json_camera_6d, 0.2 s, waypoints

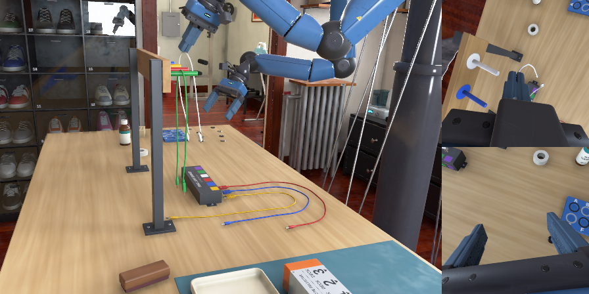R -12 -124 1357, -53 82 -20, -74 -32 60, 94. L -100 -276 1068, -53 76 37, 77 25 58, 1. Base. Camera 407, 3 -96 -29
{"right": {"position": [-0.012, -0.124, 1.357], "rotation": [-0.425, -0.464, -0.777, -0.736, -0.323, 0.596], "gripper": 0.094}, "left": {"position": [-0.100, -0.276, 1.068], "rotation": [-0.353, -0.595, 0.722, 0.773, 0.249, 0.583], "gripper": 0.001}, "base": [0.000, 0.000, 0.000]}

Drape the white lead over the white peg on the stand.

{"right": {"position": [-0.012, -0.124, 1.357], "rotation": [-0.425, -0.464, -0.777, -0.736, -0.323, 0.596], "gripper": 0.094}, "left": {"position": [-0.099, -0.276, 1.068], "rotation": [-0.353, -0.596, 0.721, 0.773, 0.249, 0.584], "gripper": 0.000}, "base": [0.000, 0.000, 0.000]}
